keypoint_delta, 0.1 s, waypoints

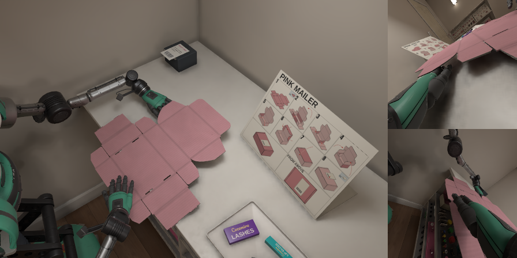R -274 1049 570, 1 96 28, -21 -27 94, 30, tips 56 104 75, 27 143 97, 4 154 102, -18 147 96, -40 122 87. L -158 1062 997, 30 93 -23, -75 38 55, 30, tips 55 -104 74, 27 -144 96, 5 -153 102, -18 -145 97, -40 -123 85. Base. Camera 1820, -2 75 66, 100 2 0

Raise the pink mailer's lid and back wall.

R500489534492499495508505489t500500500i500500500m500500500r499500500l500501499 L499499500504499498497502503t500500500i500500500m500501501r500500500l500500500 B500500500
